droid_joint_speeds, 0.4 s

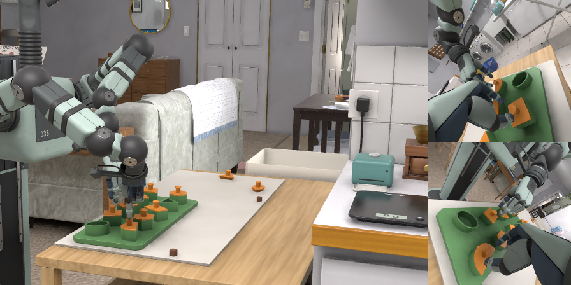R joints 116 18 12 66 -37 -72 -94, 523 -177 848, -2 2 -100, -51 86 3, 17, tips 13 18 105, 12 59 105, 5 36 59, -8 34 53. L joints 128 -4 59 112 38 15 -12, 423 -108 856, 3 -2 -100, -80 60 -3, 15, tips 13 -20 105, 13 -59 105, 6 -37 57, -9 -35 51. Torso joints 626. Base. Camera 1400 -1431 1305, -45 87 -18, 89 46 2

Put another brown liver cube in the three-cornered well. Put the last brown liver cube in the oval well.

[0.14, 0.14, 0.05, 0.11, 0.27, 0.42, 0.44, 0.81, 0.000, 0.005, 0.000, 0.000, 0.000, 0.000, 0.000, 0.001, 0.006, 0.000, 0.000, 0.000, 0.14, 0.65, -0.22, 0.18, 0.00, -0.12, -0.20, 0.81, 0.000, 0.000, 0.000, 0.000, 0.000, 0.000, 0.001, 0.002, 0.011, 0.000, 0.003, 0.009, 0.001, 0.000, 0.000, 0.000]
